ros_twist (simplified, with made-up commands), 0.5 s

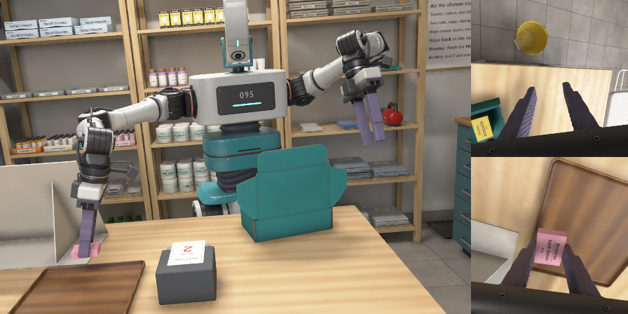R 530 -535 78, -2 -25 -97, 100 -10 1, 44. L 607 189 265, 41 0 -91, 91 0 41, 46. Base. Camera 1543 -413 497, -94 24 -23, 26 96 -7

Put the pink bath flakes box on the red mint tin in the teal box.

right_twist: {linear: {x: -0.034, y: 0.132, z: 0.015}, angular: {x: 0.00, y: 0.01, z: 0.70}}
right_gripper: {position: 0.036}
left_twist: {linear: {x: 0.000, y: 0.000, z: 0.000}, angular: {x: 0.00, y: 0.00, z: 0.00}}
left_gripper: {position: 0.046}
cmd_vel: {linear: {x: 0.000, y: 0.000}, angular: {z: 0.000}}
